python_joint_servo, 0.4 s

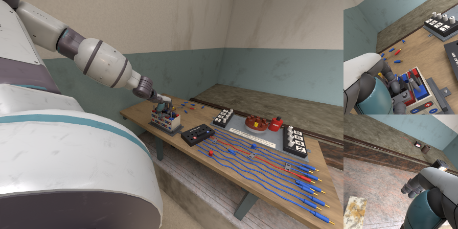R joints 115 39 -45 99 57 -106 42, 805 -215 359, 0 0 -100, 100 -1 0, 119, tips 21 -14 152, 30 130 154, 6 130 155. L joints 70 136 -72 130 52 -22 75, 373 692 106, 7 3 -100, -82 -56 -7, 11, tips 24 -36 133, 26 -79 135, 9 -56 78. Torso joints 343. Base. Head 70 31. Camera 193 85 496, 29 80 -52, 94 -34 0
right.servo_j([2.000, 0.688, -0.777, 1.727, 1.003, -1.842, 0.725])
right.gripper.move(0.119)
right.move_thumb(0.021, -0.014, 0.152)
right.move_index(0.030, 0.130, 0.154)
right.move_middle(0.006, 0.130, 0.155)
left.servo_j([1.222, 2.371, -1.253, 2.264, 0.911, -0.380, 1.315])
left.gripper.move(0.011)
left.move_thumb(0.024, -0.036, 0.133)
left.move_index(0.026, -0.079, 0.135)
left.move_middle(0.009, -0.056, 0.078)
torso.move(0.343)
base.move(0.000, 0.000, 0.000)
head.move(1.222, 0.544)

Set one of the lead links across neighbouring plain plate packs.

right.servo_j([2.000, 0.688, -0.777, 1.726, 1.003, -1.842, 0.724])
left.servo_j([1.150, 2.411, -1.186, 2.250, 0.999, -0.353, 1.296])
left.gripper.move(0.012)
left.move_index(0.027, -0.079, 0.135)
left.move_middle(0.009, -0.055, 0.080)
